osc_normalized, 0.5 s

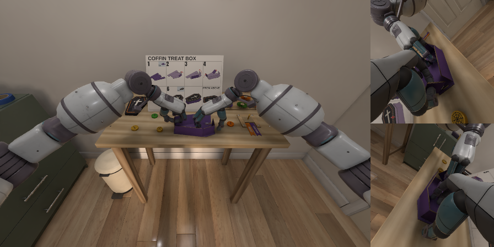R 733 -116 21, 2 2 -100, 5 100 3, 76, tips 21 10 153, 30 110 154, 6 103 154. L 757 42 37, 26 -5 -96, 0 100 -5, 0, tips 24 -43 133, 29 -61 134, 9 -56 78. Base. Head 0 40. Camera 252 0 444, 77 0 -64, 0 -100 0

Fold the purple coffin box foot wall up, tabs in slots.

[0.002, 0.004, 0.000, 0.000, 0.000, 0.000, -0.39, 0.008, -0.014, -0.002, -0.005, -0.006, 0.003, -0.002, 0.017, 0.001, -0.031, -0.013, -0.005, -0.008, -0.198, 0.068, 1.00, 0.000, 0.000, 0.000, 0.000, 0.000, 0.000, 0.000, 0.000, 0.000, 0.000, 0.000, 0.000, 0.000, 0.000]
